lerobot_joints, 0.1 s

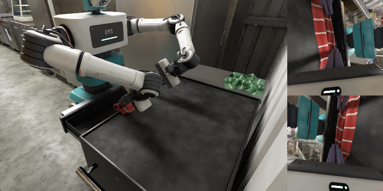R joints 100 29 -120 79 -34 96 -46, 353 -139 991, -73 21 -65, 67 0 -75, 4. L joints 98 14 -116 71 -30 92 -39, 353 28 992, -72 -21 -66, -67 0 74, 4. Torso joints 401. Base. Camera 780 -538 1382, -52 67 -53, 79 61 0
{"right_j1.pos": 100.4, "right_j2.pos": 29.0, "right_j3.pos": -119.6, "right_j4.pos": 78.6, "right_j5.pos": -33.6, "right_j6.pos": 96.0, "right_j7.pos": -46.2, "right_grip.pos": 3, "left_j1.pos": 97.7, "left_j2.pos": 13.8, "left_j3.pos": -115.6, "left_j4.pos": 71.2, "left_j5.pos": -29.6, "left_j6.pos": 91.9, "left_j7.pos": -39.1, "left_grip.pos": 3, "t1.pos": 401.2, "forward.pos": 0.0, "left.pos": 0.0, "turn_left.pos": 0.0}

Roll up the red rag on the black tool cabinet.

{"right_j1.pos": 100.2, "right_j2.pos": 29.1, "right_j3.pos": -119.7, "right_j4.pos": 78.9, "right_j5.pos": -33.9, "right_j6.pos": 95.8, "right_j7.pos": -46.3, "right_grip.pos": 0, "left_j1.pos": 97.4, "left_j2.pos": 13.7, "left_j3.pos": -115.6, "left_j4.pos": 71.1, "left_j5.pos": -29.8, "left_j6.pos": 91.8, "left_j7.pos": -39.1, "left_grip.pos": 0, "t1.pos": 401.2, "forward.pos": 0.0, "left.pos": 0.0, "turn_left.pos": 0.0}
